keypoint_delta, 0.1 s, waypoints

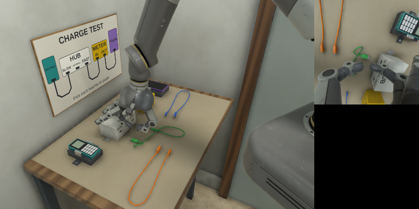R -84 527 664, -14 99 4, -96 -14 24, 14, tips 0 -20 158, 30 124 157, 0 18 161, -30 125 157. Base. Camera 591, 0 54 84, 100 0 0

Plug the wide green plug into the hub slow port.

R500504510495499497505501463t500500500i500499500m500500500r500500500 B501500500
